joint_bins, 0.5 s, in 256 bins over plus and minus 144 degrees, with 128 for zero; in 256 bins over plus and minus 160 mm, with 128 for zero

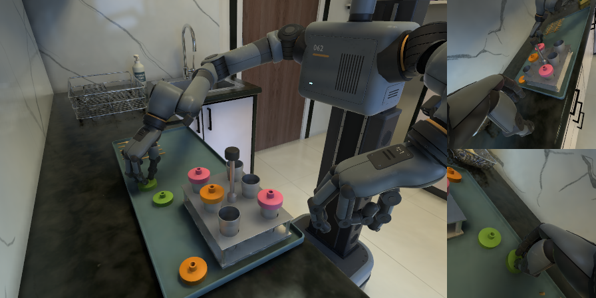R joints 59 46 -62 87 48 -56 43, 709 -124 37, 1 0 -100, 97 25 1, 5, tips 17 35 123, 24 56 124, 6 57 125, -13 40 65. L joints 109 102 -113 114 119 -42 -22, 547 336 156, 0 -1 -100, -76 66 -1, 54, tips 17 -11 124, 27 -82 125, 6 -82 124, -13 -40 67. Torso joints 629. Base. Camera 851 462 428, -49 -73 -48, -82 57 -2

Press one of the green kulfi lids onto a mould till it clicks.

135 125 130 131 130 119 132 0 127 127 129 128 128 128 128 128 128 128 128 125 128 128 128 128 128 128 128 145 128 128 128 128 128 128 128 128 128 128 128 128 128 128 128 128
